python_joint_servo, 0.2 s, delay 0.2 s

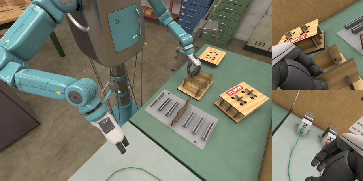R joints 15 68 -27 108 43 -55 53, 450 -396 1116, 3 14 -99, 97 -26 0, 23, tips 15 28 124, 21 65 126, 4 66 125. L joints 8 41 -32 97 25 -41 43, 444 248 984, 6 -26 -96, -100 -4 -6, 2, tips 15 -38 125, 21 -54 126, 4 -56 125. Torso joints 553. Base. Camera 622 -494 1587, -45 49 -74, 75 66 -2
right.servo_j([0.264, 1.180, -0.478, 1.892, 0.748, -0.964, 0.924])
right.gripper.move(0.023)
right.move_thumb(0.015, 0.028, 0.124)
right.move_index(0.021, 0.065, 0.126)
right.move_middle(0.004, 0.066, 0.125)
left.servo_j([0.147, 0.714, -0.561, 1.697, 0.441, -0.718, 0.745])
left.gripper.move(0.002)
left.move_thumb(0.015, -0.038, 0.125)
left.move_index(0.021, -0.054, 0.126)
left.move_middle(0.004, -0.056, 0.125)
torso.move(0.553)
base.move(0.000, 0.000, 0.000)

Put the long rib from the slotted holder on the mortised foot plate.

left.servo_j([0.150, 0.713, -0.568, 1.687, 0.447, -0.708, 0.735])
left.gripper.move(0.000)
left.move_thumb(0.016, -0.050, 0.121)
left.move_index(0.021, -0.046, 0.123)
left.move_middle(0.004, -0.053, 0.124)
